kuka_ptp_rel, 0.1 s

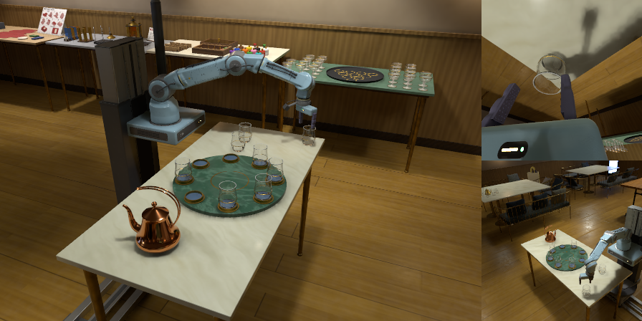R joints -12 64 3 46 -26 82 -68, 743 155 120, 0 0 -100, -85 52 0, 72. Torso joints 485. Base. Camera 1140 -1565 827, -34 81 -47, 92 39 0

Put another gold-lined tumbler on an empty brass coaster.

PTP_REL {A1 -0.80, A2 1.99, A3 -0.25, A4 -4.18, A5 -0.99, A6 3.19, A7 -1.62}
